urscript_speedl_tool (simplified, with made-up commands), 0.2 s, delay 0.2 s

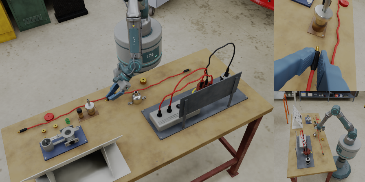R -227 1157 1034, -65 70 -29, -46 -6 88, 11. Base. Camera 1212, -4 73 68, 100 6 0

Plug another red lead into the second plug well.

speedl(in_tool([0.045, 0.003, -0.046, 0.00, 0.00, 0.00]), a=5)
rq_move(255)
set_base([0.000, 0.000, 0.00])
